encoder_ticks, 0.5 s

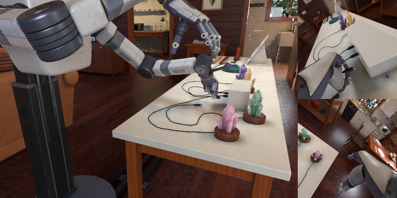R joints 86 19 -65 93 -129 99 -118, 610 -31 318, 0 0 -100, 100 0 0, 96, tips 15 -12 123, 21 106 124, 4 106 125, -13 107 122, -28 104 102. L joints 36 32 -27 80 2 -101 105, 614 430 33, 21 1 -98, 4 -100 0, 1, tips 17 -34 106, 18 -56 108, 7 -45 63, -10 -42 56, -22 -42 51. Torso joints 657. Base. Camera 773 -646 396, -42 85 -33, 90 44 -1
3026,2262,1314,3101,586,3177,700,96,15,-12,123,21,106,124,4,106,125,-13,107,122,-28,104,102,2455,2418,1743,2955,2072,899,3241,1,17,-34,106,18,-56,108,7,-45,63,-10,-42,56,-22,-42,51,657,0,0,2048

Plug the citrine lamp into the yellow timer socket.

3026,2262,1314,3101,586,3177,700,96,15,-12,123,21,106,124,4,106,125,-13,107,122,-28,104,102,2476,2398,1734,2918,2063,914,3239,0,18,-41,103,19,-49,105,7,-44,63,-10,-42,56,-21,-41,51,657,0,0,2048
